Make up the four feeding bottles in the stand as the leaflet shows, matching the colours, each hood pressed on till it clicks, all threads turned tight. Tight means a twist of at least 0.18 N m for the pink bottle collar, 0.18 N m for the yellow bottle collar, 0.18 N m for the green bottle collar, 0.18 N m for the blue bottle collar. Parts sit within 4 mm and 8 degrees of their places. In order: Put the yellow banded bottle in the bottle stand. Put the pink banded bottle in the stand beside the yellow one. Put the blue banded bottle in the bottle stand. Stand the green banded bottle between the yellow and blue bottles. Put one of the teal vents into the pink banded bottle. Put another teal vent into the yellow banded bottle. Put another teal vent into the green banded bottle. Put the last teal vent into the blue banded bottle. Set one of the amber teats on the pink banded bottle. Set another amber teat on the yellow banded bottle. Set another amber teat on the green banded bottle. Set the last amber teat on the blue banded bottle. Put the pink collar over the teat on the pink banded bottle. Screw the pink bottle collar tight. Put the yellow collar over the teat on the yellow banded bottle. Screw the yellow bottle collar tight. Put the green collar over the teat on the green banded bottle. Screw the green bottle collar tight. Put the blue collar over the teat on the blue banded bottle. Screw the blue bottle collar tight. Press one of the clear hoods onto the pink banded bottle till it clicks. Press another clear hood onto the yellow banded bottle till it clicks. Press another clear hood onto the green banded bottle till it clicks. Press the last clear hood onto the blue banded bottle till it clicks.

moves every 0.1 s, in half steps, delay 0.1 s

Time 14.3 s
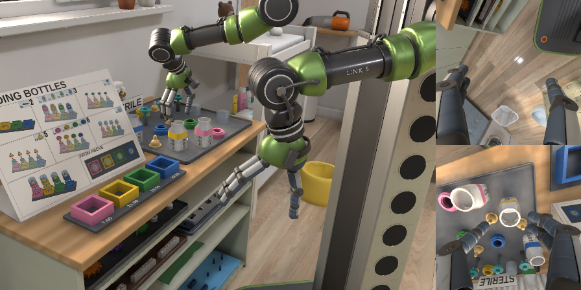C525 R473620565500600500437500422065t500458645i512540646m488540646e541531536 L524609418470595495594530516126t500575645i512426647m488426647e605524431

hold
hold
R502498500
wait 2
R500516498500498500500
R497536496
R497556496
R500566498
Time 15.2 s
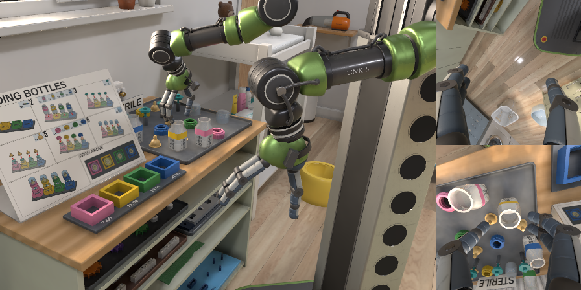C525 R473623565500600500438500422065t500458645i512540646m488540646e538531536 L524609418470595495594530516126t500575645i512426647m488426647e605524431

R502562498
R502552500t500504500i500496500m500496500
R502536500500500500500t500505500i500495500m500495500
R502524500t500505500i500495500m500495500
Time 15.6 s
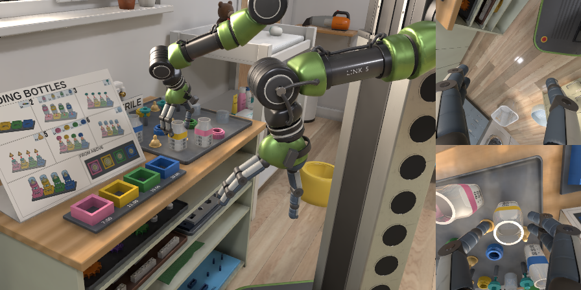C525 R473634565500600500438500422062t500460645i512539646m488539646e532530537 L523609418470595495594530516126t500575645i512426647m488426647e605524431

Rt500505500i500495500m500495500
Rt500505500i500495500m500495500
Rt500505500i500495500m500495500
Rt500505500i500495500m500495500
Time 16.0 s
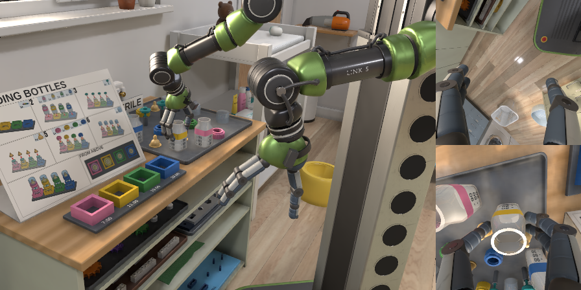C525 R473636564500600500438500422051t500466645i512533647m488533647e530530538 L524609418470595495594530516126t500575645i512426647m488426647e605524431

Rt500505500i500495500m500495500
Rt500502500i500498500m500498500
Rt500508498i500494499m500494499
R502496500t500515496i500489497m500489497
R502482498500496500500t500517495i500487497m500487497
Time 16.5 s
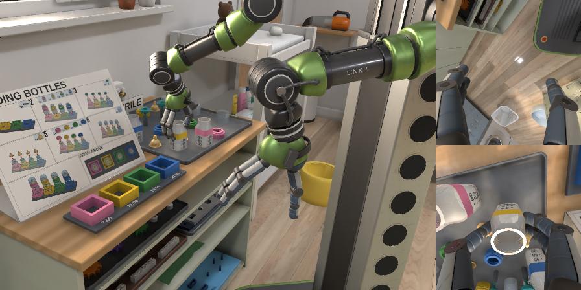C525 R473636564500600500438500422045t500469645i512531647m488531647e530530538 L524609418470595495594530516126t500575645i512426647m488426647e605524431

R499464490500490500500t500517496i500486497m500486497
R492450471500478500500
R483446450500466500500t500516496
R479450432500458500500
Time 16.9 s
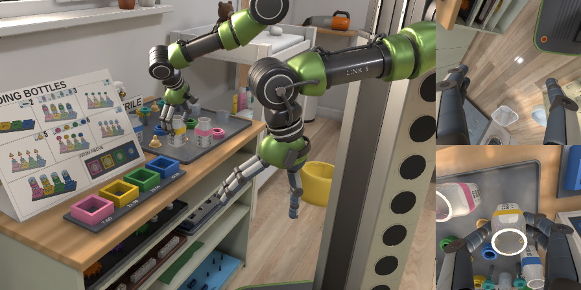C525 R471629560500600500447500415044t500469645i512531646m488531646e536531536 L524609418470595495594530516126t500575645i512426647m488426647e605524431

R474454425500454500500
R473460421500454500500
R473462421500454500500
R473462421498454500500
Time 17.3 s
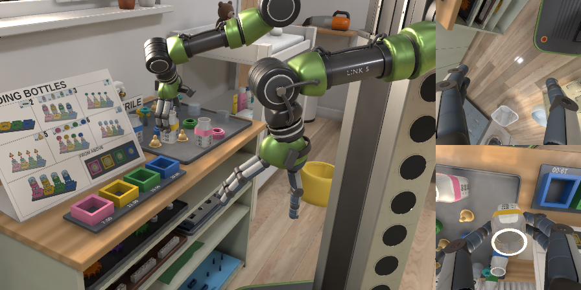C525 R467622547500600501472501404045t500469645i512531646m488531646e540531534 L524609418470595495594530516126t500575645i512426647m488426647e605524431

R473462421498454500500
R473462421498454500500
R473462421498454500500
R473462419498454500500
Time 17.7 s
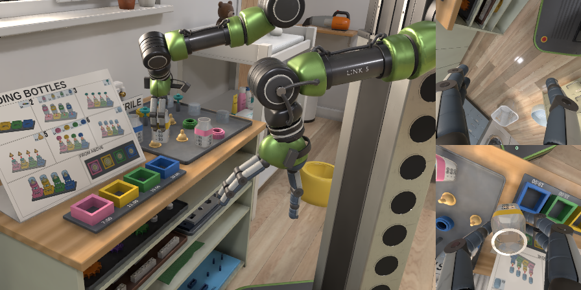C525 R462616535501600500496500400045t500469645i512531646m488531646e541531533 L524609418470595495594530516126t500575645i512426647m488426647e605524431

R471462419498454500500
R473462421500456500500
R473462421500456500500
R473462421500454500500
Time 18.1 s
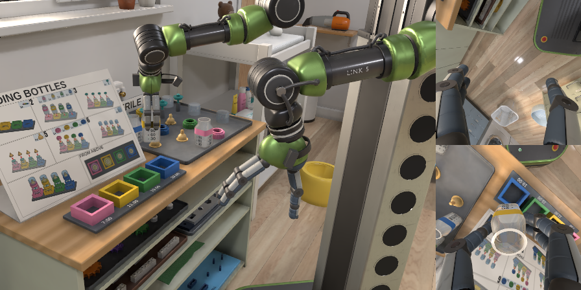C525 R457609519501600501527501404044t500469645i512531646m488531646e539531530 L524609418470595495594530516126t500575645i512426647m488426647e605524431

R473462421498454500500
R473460421498454500500
R473462421498454500500
R473462421498454500500
